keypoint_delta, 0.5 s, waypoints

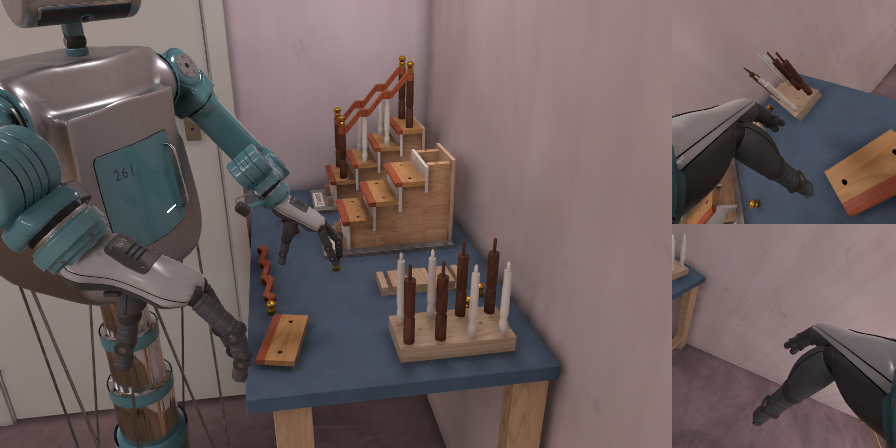R -158 340 441, 6 100 0, 99 -6 -13, 96, tips 15 -12 123, 21 106 124, 4 106 125. L -77 561 1044, 1 100 1, -100 0 9, 95, tips 15 8 124, 21 -102 126, 4 -102 125. Base. Camera 1597, -2 42 91, 100 4 0

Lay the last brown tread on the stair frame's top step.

R500500500 L437602440511502500501496491t500500501i500500500m500500500 B500500500
